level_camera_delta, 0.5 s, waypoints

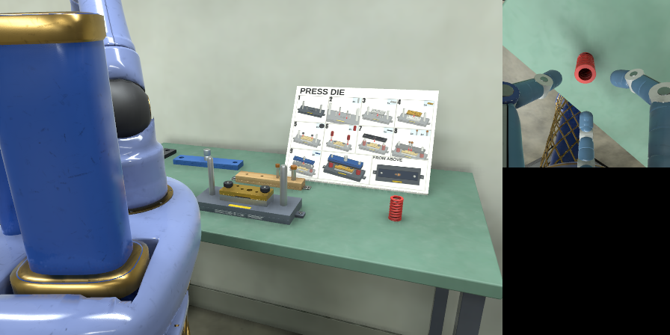R -441 367 1089, 1 100 -2, 100 -1 -3, 61, tips 0 -39 146, 33 19 147, -33 19 147. Base. Camera 469, -1 34 94, 100 3 0

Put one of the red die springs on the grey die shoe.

R497515501500500500501t500500500i500500500m500500500 B500500500
